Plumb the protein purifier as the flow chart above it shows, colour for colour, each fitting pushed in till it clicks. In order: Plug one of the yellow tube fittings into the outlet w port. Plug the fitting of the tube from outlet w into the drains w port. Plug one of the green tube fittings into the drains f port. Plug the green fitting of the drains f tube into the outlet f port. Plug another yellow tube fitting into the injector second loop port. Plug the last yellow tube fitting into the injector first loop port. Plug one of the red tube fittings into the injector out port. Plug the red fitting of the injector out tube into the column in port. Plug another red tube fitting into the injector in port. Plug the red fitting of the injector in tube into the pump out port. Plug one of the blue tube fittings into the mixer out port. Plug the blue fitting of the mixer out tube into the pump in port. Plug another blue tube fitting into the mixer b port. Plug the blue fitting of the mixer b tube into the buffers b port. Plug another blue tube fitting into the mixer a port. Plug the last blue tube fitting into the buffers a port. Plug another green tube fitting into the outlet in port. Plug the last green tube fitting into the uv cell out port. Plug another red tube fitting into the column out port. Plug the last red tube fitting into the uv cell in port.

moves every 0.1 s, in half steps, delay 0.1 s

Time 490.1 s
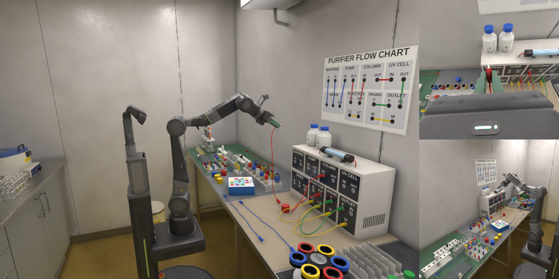C514 R588556571580555523528500404013e455557571

R499378498502504492500
R495382496502500492500
R486396484
R474416466
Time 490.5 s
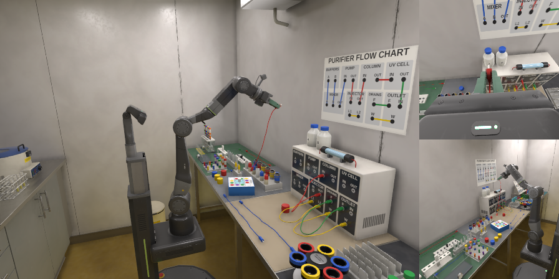C514 R587534570583551522526500403013e462557571

R459448445500500500500
R447480431499500502500
R444512433499500504500
R455542446
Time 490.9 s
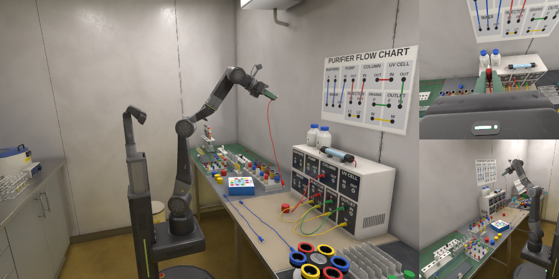C514 R578525558583552522526500403013e466558569

R472574467499500504500
R486594484
R495606495
R498610499
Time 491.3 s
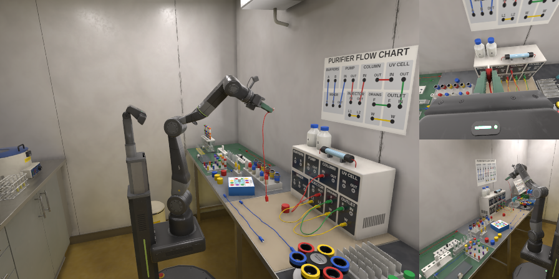C514 R573542551582553522526500404013e452557570

R500612500
R501610496
R502602486499500504500
R506594472498502508500
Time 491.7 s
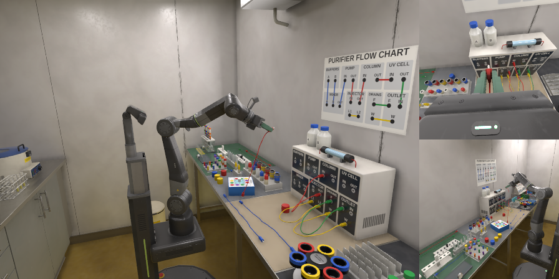C514 R573568550581554522526500404013e442557573

R512586458497502512500
R515578446496500513500
R515574438496500515500
R516572434496500515500
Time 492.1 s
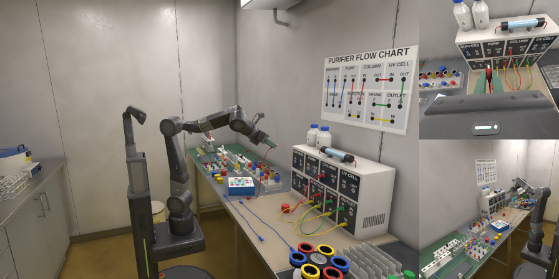C514 R576584541577561521526500403013e447557572

R518570436496500515500
R519568441496500515500
R528564458495500517500
R539562480494500521500
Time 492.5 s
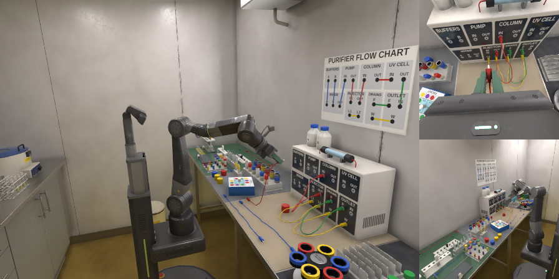C514 R580599527569570519526500404013e459557567

R554560513493502525500
R566562537493502525500
R571570549494500523500
R570580547495500519500
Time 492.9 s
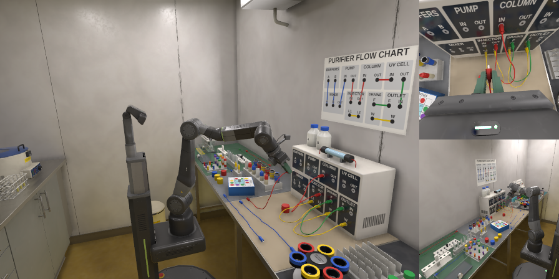C514 R595615532553583514526500403013e479561563

R564590539496500513500
R560594529
R554586521499500502500
R548572515
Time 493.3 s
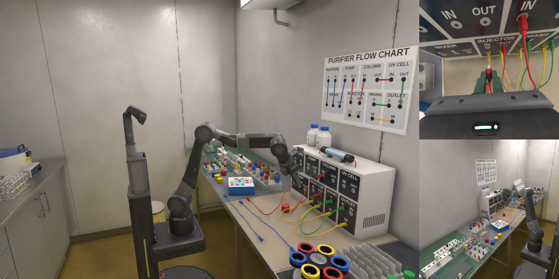C514 R609635539547587513526500403013e495566563

R539552511
R529530508
R515512506
R507504504
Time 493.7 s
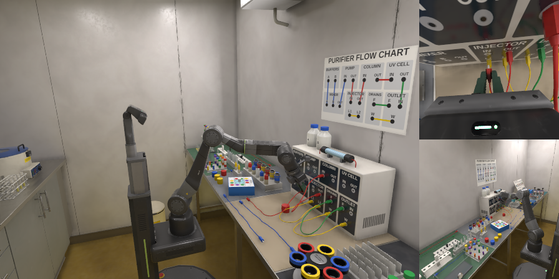C514 R615643541547587513526500403013e501570563

hold
hold
R498498501
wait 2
R505498504
R513498504501498498500
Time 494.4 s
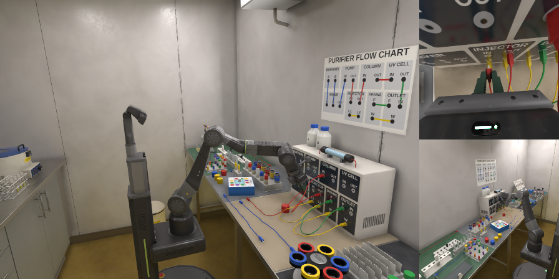C514 R616644541548587513526500403013e502570563

R519500505
R517498505
R517498507
R515496506
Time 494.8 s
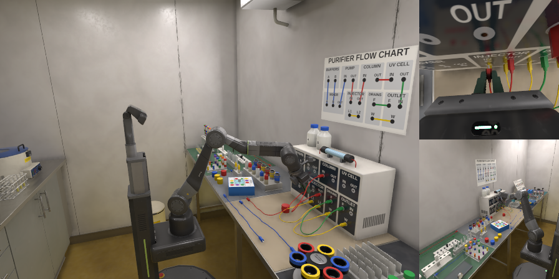C514 R620644542548587514527500404013e505572563

R511498505
R511500505501500498500
R513500506
R517500507501500496500
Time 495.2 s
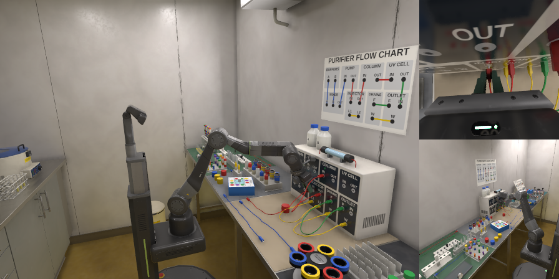C514 R622644542548587513527500404013e508574563

R521500508
R525502509500500494500
R529502508
R528502510
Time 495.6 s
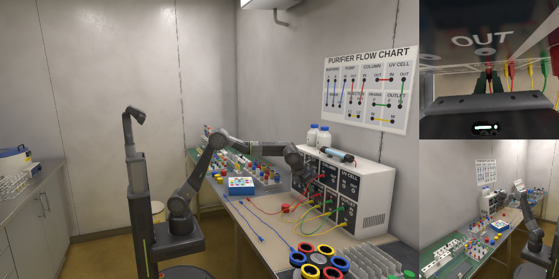C514 R623644543548587513527500404013e509574563

R525502509502502492500
hold
hold
R511502505
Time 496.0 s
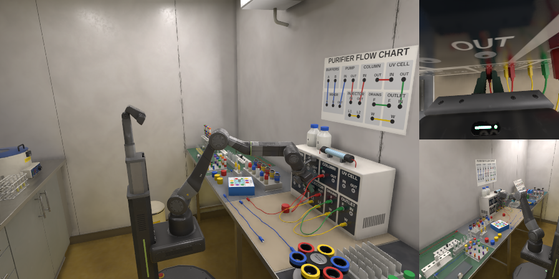C514 R624644543548587513526500403013e510575563

R499502502502500494510
R498500501
R497500503
hold
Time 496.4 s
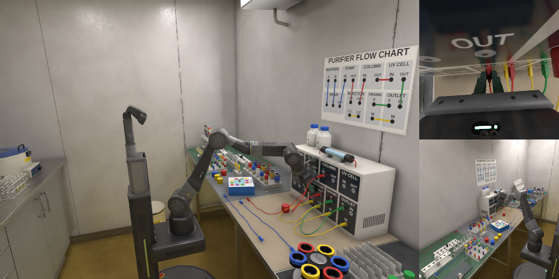C514 R624644543549586514526500403013e508574563

hold
hold
hold
hold
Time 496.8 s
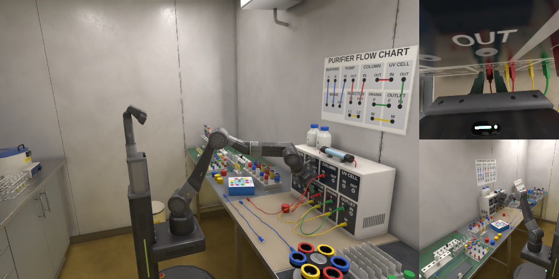C514 R624644543550586514526500404023e508573563

R496496499
hold
R496498501
hold
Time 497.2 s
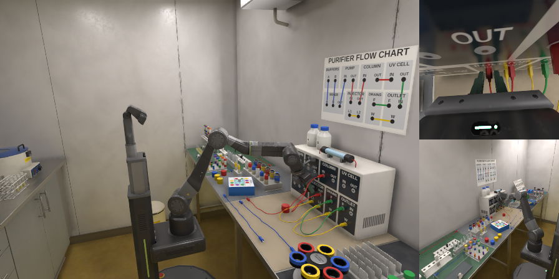C514 R623644543550586514526500403023e507573563

R498498501
R496496501
R490488499
R482476497
R467456493
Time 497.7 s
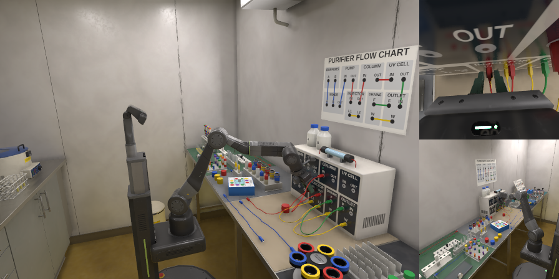C514 R623643543550586514526500403023e506573563

R451436489498500499503
R434420484
R425414485500496500500
R422420491500490500500
